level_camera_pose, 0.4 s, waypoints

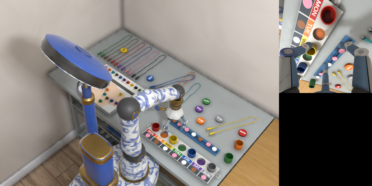R 199 1406 1101, 0 100 -2, 68 1 73, 79, tips 0 -47 146, 41 24 146, -42 24 147. Base. Camera 1487, 1 73 69, 100 -2 0
R550851525500600498568501573079t500500500i500500500m500500500 B500500500

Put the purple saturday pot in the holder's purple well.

R526851554500600498568501574079
